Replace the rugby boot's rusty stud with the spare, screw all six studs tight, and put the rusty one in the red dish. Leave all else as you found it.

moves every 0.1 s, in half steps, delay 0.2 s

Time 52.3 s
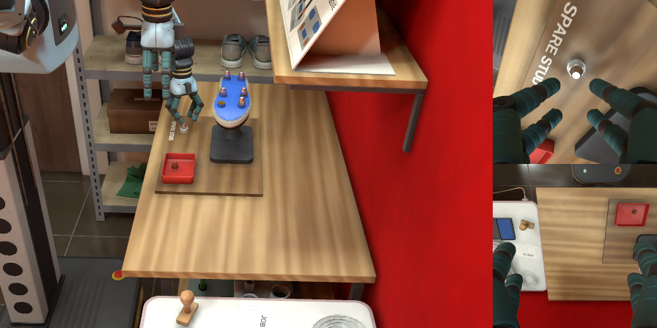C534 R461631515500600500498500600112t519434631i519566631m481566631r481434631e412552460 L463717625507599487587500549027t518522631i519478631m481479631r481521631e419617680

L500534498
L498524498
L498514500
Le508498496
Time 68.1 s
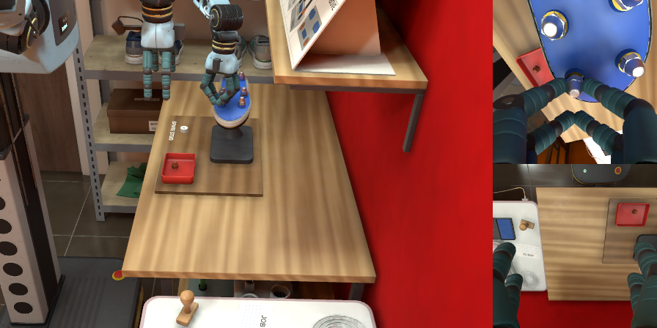C534 R461631514500600500498500600112t519434631i519566631m481566631r481434631e412552460 L490676579493599488588501453012t519514631i519486631m481494628r481506628e450607647

L489498521500646500500
L495498522500646500500
L499498522500644500500
L503500520500644500500
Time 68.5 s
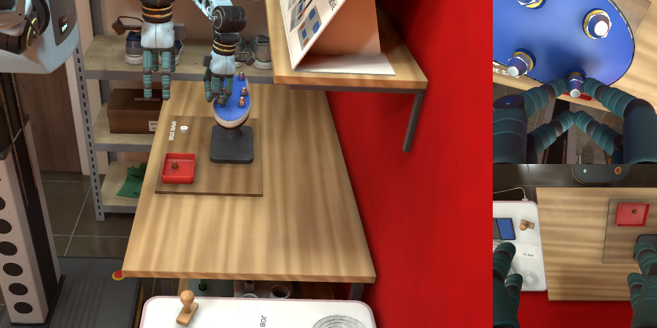C534 R461631514500600500498500600112t519434631i519566631m481566631r481434631e412552460 L488676582486599499510500400012t519514631i519486631m481494628r481506628e451607644

L507500520500646500500
L511498517500646500500
L513498513500646500500
L516498509500646500500
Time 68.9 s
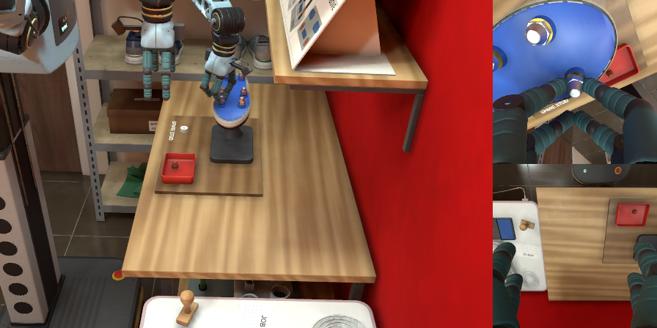C534 R461631514500600500498500600112t519434631i519566631m481566631r481434631e412552460 L489676585489599509438500421012t519514631i519486631m481494628r481506628e452606643

L516498505500646500500e498484506
L518500501500646500500e500484504
L516500497500642500500
L514498495500624500500
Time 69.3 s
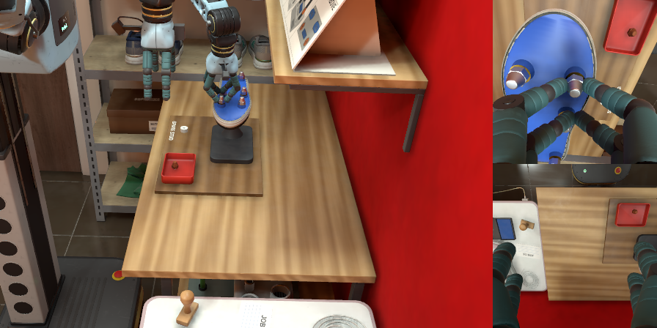C534 R461631514500600500498500600112t519434631i519566631m481566631r481434631e412552460 L492676587500599514400500497012t519514631i519486631m481494628r481506628e452604643

L510498496500598500500
L506498498500562500500
hold
hold
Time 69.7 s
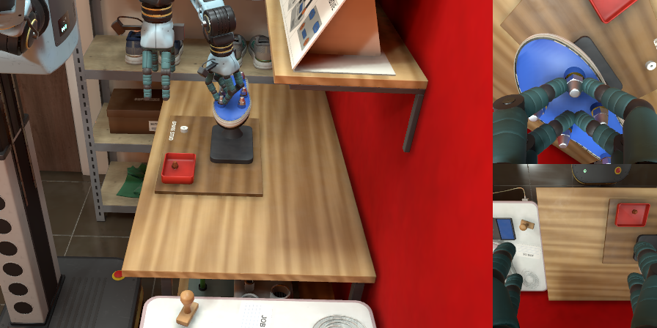C534 R461631514500600500498500600112t519434631i519566631m481566631r481434631e412552460 L495676586509599510426500567012t519514631i519486631m481494628r481506628e451602644

hold
hold
L496488506500474500500t500492497i501511495m500504498r500496498
L492480508500444498500t500497499i500504498m500501499r500499499
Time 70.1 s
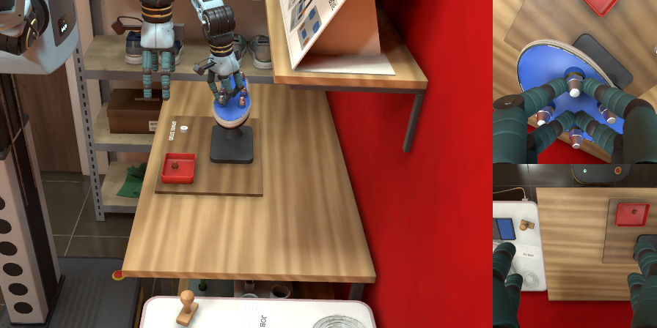C534 R461631514500600500498500600112t519434631i519566631m481566631r481434631e412552460 L495676586511599509435500576012t519514631i519486631m481494628r481506628e451602645

L488478511500410498500t500501500i500499500m500499500r500501500
L482484509500386500500t500504500i500496500m500497500r500503500
L480492505500370500500t500507500i500493500m500495500r500505500
L480496503500364500500i500494500m500491502r500509502
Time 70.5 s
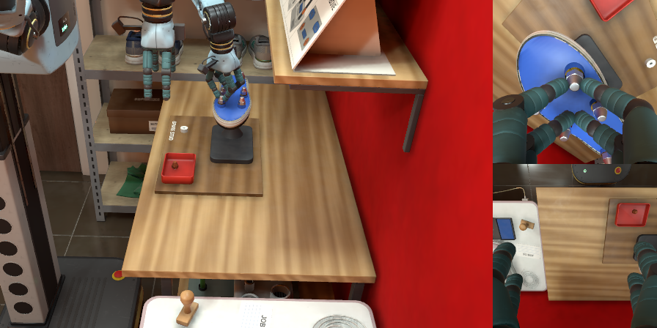C534 R461631514500600500498500600112t519434631i519566631m481566631r481434631e412552460 L495673587509599512417501556010t519513630i519486630m481493628r481507628e451601645

L480498499500362500500m500491503r500510503
L480500497500362500500t500502501m500492503r500508503
L480500493500364500500r500505502
L482498491500364500500m500497501r500503501
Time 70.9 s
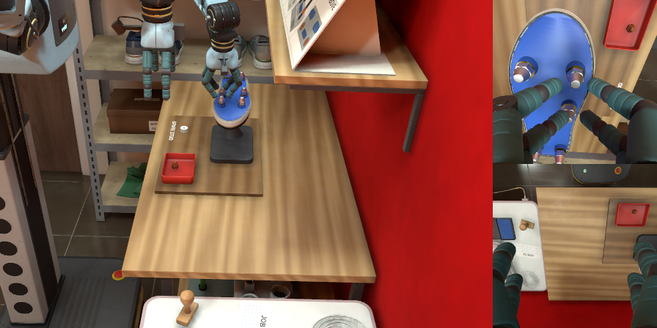C534 R461631514500600500498500600112t519434631i519566631m481566631r481434631e412552460 L491672587498599514402501480023t519520630i519480631m481485629r481515629e452603643

L485498487500364500500r500502500e500504500
L489500485500362500500
L493500482500362500500m500499500
L497500484500362500500
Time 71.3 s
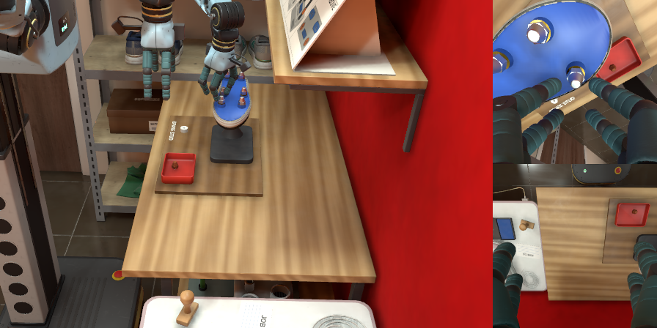C534 R461631514500600500498500600112t519434631i519566631m481566631r481434631e412552460 L488672585488599508448500415025t519521631i519479631m481480631r481520631e452605643

L501498484500364500500
L503498484500364500500
L507498486500364500500
L509500488500364500500
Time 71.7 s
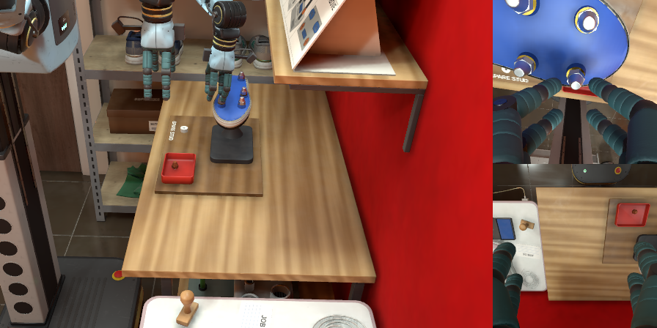C534 R461631514500600500498500600112t519434631i519566631m481566631r481434631e412551460 L488673582486599497527501404025t519521631i519479631m481480631r481520631e451605645

L513500489500362500500
L516500493500362500500e496494510
L516498497500362500500e496492510
L516498501500364500500e498492506
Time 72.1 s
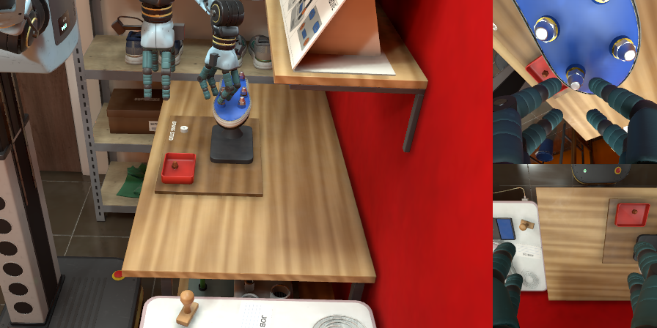C534 R461631514500600500498500600112t519434631i519566631m481566631r481434631e412551460 L490673579493599488589501454025t519521631i519479631m481479631r481520631e450606647

L516498505500364500500e500492502
L516498509500364500500
L513498511498362498500
L511502515500366498500
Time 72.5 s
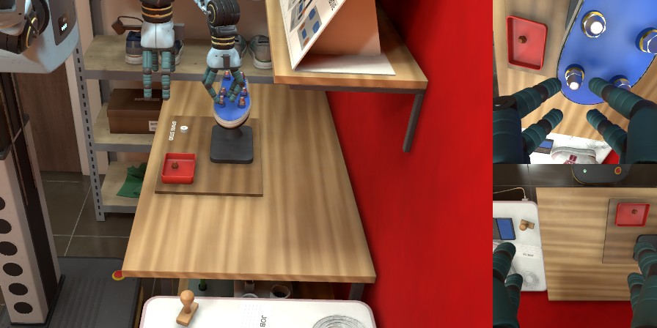C534 R461631514500600500498500600112t519434631i519566631m481566631r481434631e412551460 L494673579504599487594501534025t519521631i519479631m481479631r481520631e450604649

L507512516500382500500
L503522512500406500500
L500520508500442500500
hold
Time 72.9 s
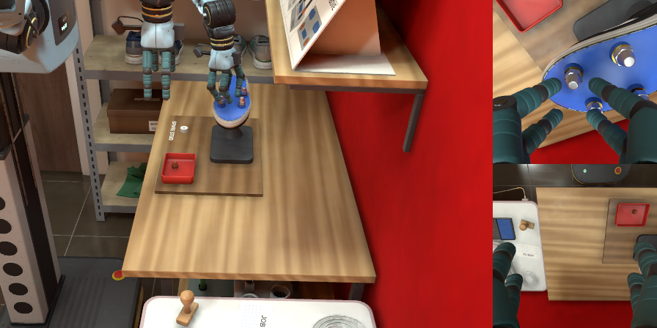C534 R461631514500600500498500600112t519434631i519566631m481566631r481434631e412551460 L496673581512599494542500591025t519521631i519479631m481479631r481520631e450604649

hold
hold
hold
Lt500494499i500505500m500505500r500495500
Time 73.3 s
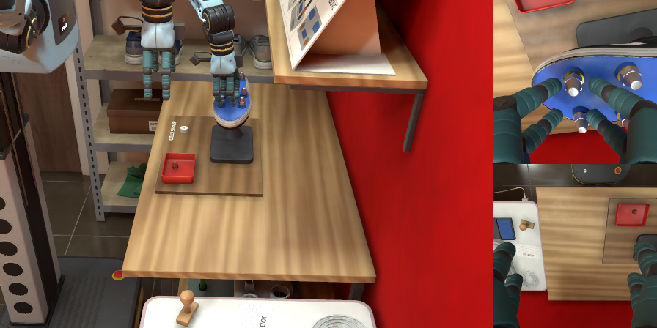C534 R461631514500600500498500600112t519434631i519566631m481566631r481434631e412551460 L497676582513599497517500598025t519521631i519479631m481479631r481520631e450605648

L496498498i500509500
Lt500494500i500504500m500505500
L496498498500504500500t500496500i500504500m500505500r500495500
L498500498500522500500t500501500i500499500m500505500
L496500494498548500500t500497499i500505499m500504499r500496499
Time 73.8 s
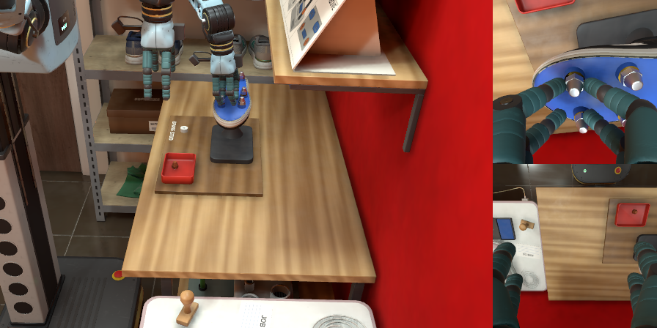C534 R461631514500600500498500600112t519434631i519566631m481566631r481434631e412551460 L496676582514599497518500598015t519515631i519484631m481484631r481516631e450605648

L492500490498584500500t500493497i500511496m500508496r500492496
L489498487500612500500t500490496i500516493m500511494r500488494
L485498487500628500500i500514494e500498500
L483498489500634500500t499490496i500515494m500507497e502500496
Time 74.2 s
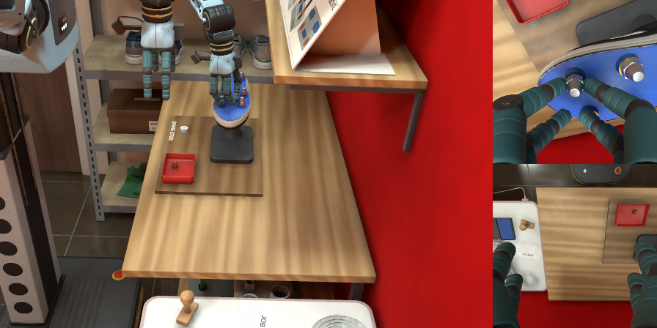C534 R461631514500600500498500600112t519434631i519566631m481566631r481434631e412551460 L496676581512599494541501591013t519515631i519485631m481490630r481511630e450606648

L480498493498638500500m500506498r500495498e502500496
L480498497498638498500
L478498499498638498500
L478498503500638500500
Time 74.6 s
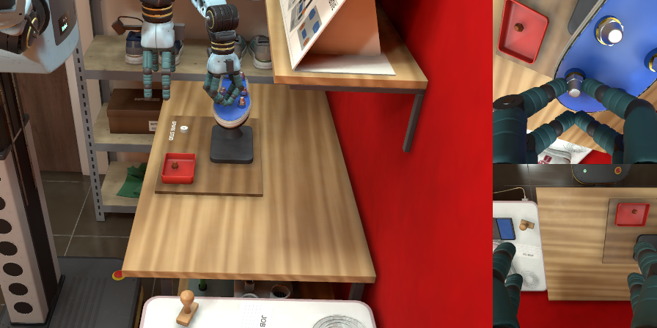C534 R461631514500600500498500600112t519434631i519566631m481566631r481434631e412552460 L494676579504599487594501535012t518514630i519486631m481494628r481506627e450606648

L480498507500638500500
L483498511500638500500
L485498515500638500500
L487498517500638500500
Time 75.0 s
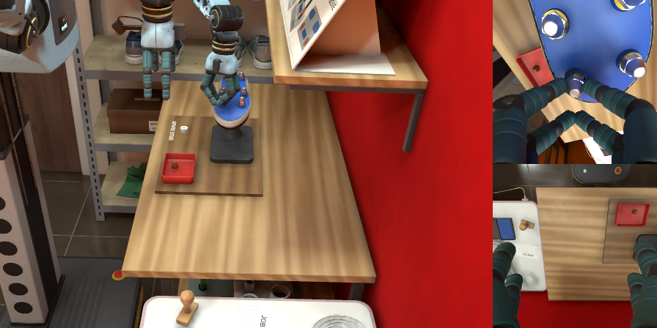C534 R461631514500600500498500600112t519434631i519566631m481566631r481434631e412551460 L490676579493599488589501455011t518514630i519486631m481494628r481507628e450606647

L491498518500638500500
L495498520500638500500
L499498520500638500500
L501498520500636500500
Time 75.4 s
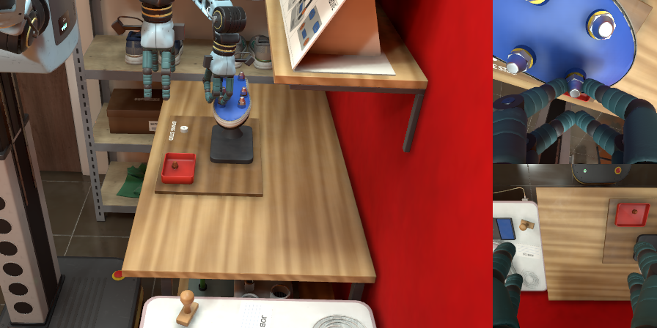C534 R461631514500600500498500600112t519434631i519566631m481566631r481434631e412551460 L488676582486599497527501404011t518514630i519486631m481494628r481507628e451607644

L505498518500636500500
L509498516498638500500
L513498513498638500500
L515498511500638500500e502484498
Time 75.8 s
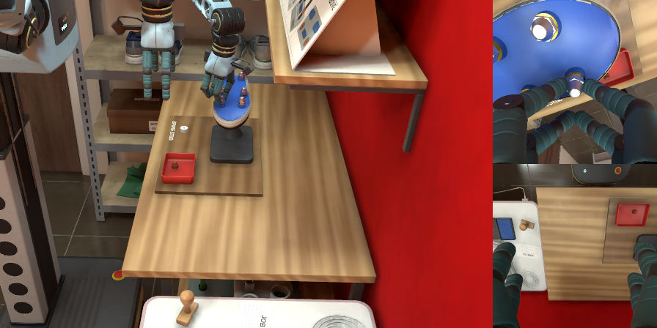C534 R461631514500600500498500600112t519434631i519566631m481566631r481434631e412551460 L488676585488599508448501415011t518514630i519486631m481494628r481507628e452606642

L516498507500638498500
L516498503500638500500
L516498499500636500500t501491497i499515494r500494498
L516498495500634500500i499515494
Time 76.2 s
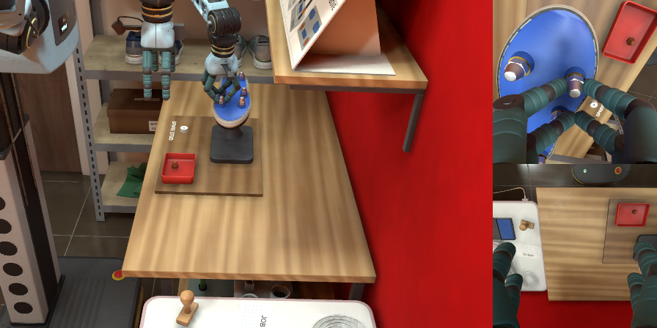C534 R461631514500600500498500600112t519434631i519566631m481566631r481434631e412552460 L491676587498599514402501481011t518514630i519486631m481494628r481507628e452603642

L514498493500618500500i499515494
L508498494500596500500i498514494
L504498496500560500500i499514494
L500498498500530500500i499514494
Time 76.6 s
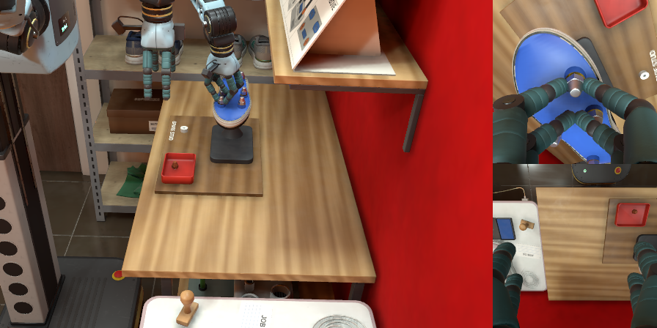C534 R461631514500600500498500600112t519434631i519566631m481566631r481434631e412552460 L495676586508599511418501557012t519514631i519486631m481494628r481506628e452602644

Li499514494
Li499514494
Li499514494
Li499514494
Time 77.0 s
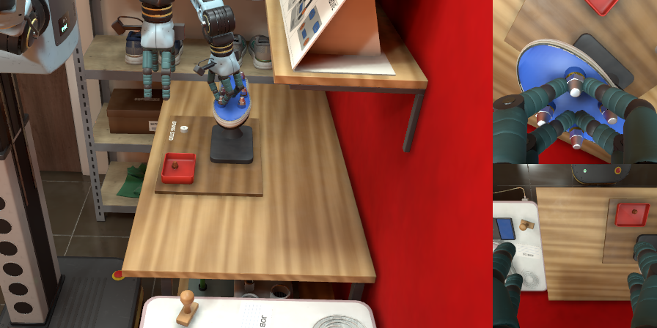C534 R461631514500600500498500600112t519434631i519566631m481566631r481434631e412552460 L495676586511599509436500577012t519514631i519486631m481494628r481506628e451602645

L496492502500486500500t500495499i499507498m500503499r500497499
L494482504500462500500t500501500i500501500m500501500r500501500
L490478506500430500500t500502500i500498500m500498500r500502500
L486480509500400500500t500504500i500496500m500496500r500504500
L482490507500378500500t500505500i500494500m500491501r500508501
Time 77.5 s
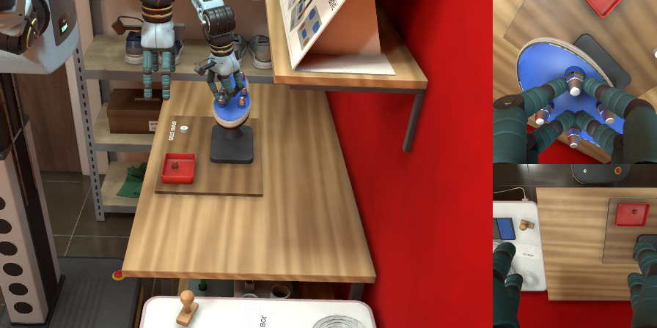C534 R461631514500600500498500600112t519434631i519566631m481566631r481434631e412552460 L495675586510599510430500571013t519515631i519485631m481494628r481507628e451602645

L480496505500368500500m500490502r500510502
L478498503500364500500i500497500m500491502r500509502e504504490
L480498499500364500500t499501500m500494501
L480498495500364500500m500496501
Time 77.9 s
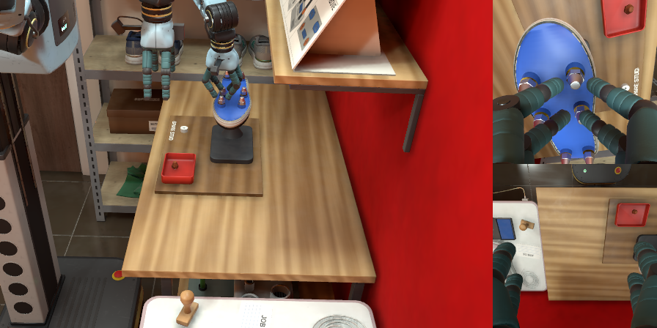C534 R461631514500600500498500600112t519434631i519566631m481566631r481434631e412552460 L493673587502599514401500513022t519519631i519481631m481486629r481514629e452602643

L482498491500364500500r500502501
L483500489502364500500
L487500487502364500500
L489500485500364500500m500499500
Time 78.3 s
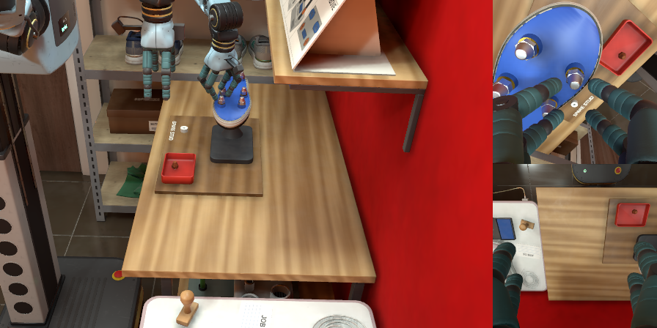C534 R461631514500600500498500600112t519434631i519566631m481566631r481434631e412552460 L489673586491599511423500436024t518520631i519480631m481480631r481520631e452603643

L495498484500364500500
L497500484500364500500
L501500484500364500500e496502510
L505500484500364500500e495494514
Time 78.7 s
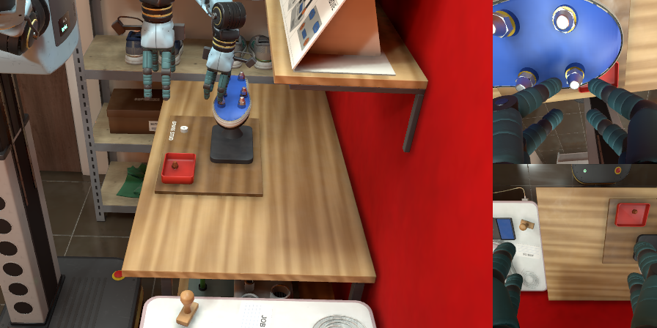C534 R461631514500600500498500600112t519434631i519566631m481566631r481434631e412552460 L488673583486599502494501400024t518520631i519480631m481480631r481521631e452605644

L509498486500364500500e495494514
L512498489500364500500
L514498491500364500500
L514498495500364500500
